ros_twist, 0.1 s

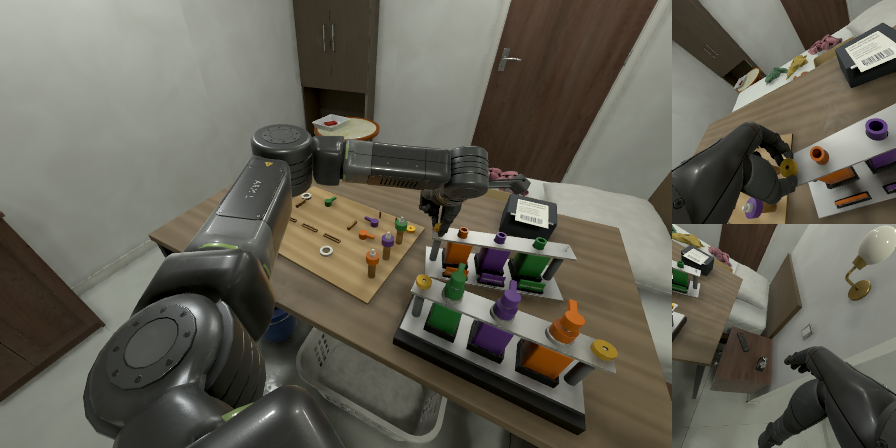R 364 -334 1191, 0 0 -100, 100 0 0, 96, tips 15 -12 123, 21 106 124, 4 106 125, -13 107 122, -28 104 102. L 557 353 972, -1 0 -100, -69 -73 0, 20, tips 15 -28 125, 25 -64 126, 6 -62 125, -10 -40 65, -21 -39 58. Base. Head 54 37. Camera 61 71 1398, 45 64 -62, 81 -59 -3

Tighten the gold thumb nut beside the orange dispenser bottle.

right_twist: {linear: {x: 0.003, y: -0.002, z: -0.001}, angular: {x: 0.00, y: 0.00, z: 0.00}}
right_gripper: {position: 0.096}
right_thumb: {thumb_x: 0.000, thumb_y: 0.000, thumb_z: 0.000}
right_index: {index_x: 0.000, index_y: 0.000, index_z: 0.000}
right_middle: {middle_x: 0.000, middle_y: 0.000, middle_z: 0.000}
right_ring: {ring_x: 0.000, ring_y: 0.000, ring_z: 0.000}
right_little: {little_x: 0.000, little_y: 0.000, little_z: 0.000}
left_twist: {linear: {x: 0.000, y: 0.000, z: 0.000}, angular: {x: 0.01, y: -0.08, z: -1.92}}
left_gripper: {position: 0.005}
left_thumb: {thumb_x: 0.000, thumb_y: 0.000, thumb_z: 0.000}
left_index: {index_x: 0.000, index_y: 0.000, index_z: 0.000}
left_middle: {middle_x: 0.000, middle_y: 0.000, middle_z: 0.000}
left_ring: {ring_x: 0.000, ring_y: 0.000, ring_z: -0.017}
left_little: {little_x: 0.000, little_y: 0.000, little_z: 0.000}
cmd_vel: {linear: {x: 0.000, y: 0.000}, angular: {z: 0.00}}
head: {pan: 0.00, tilt: 0.00}
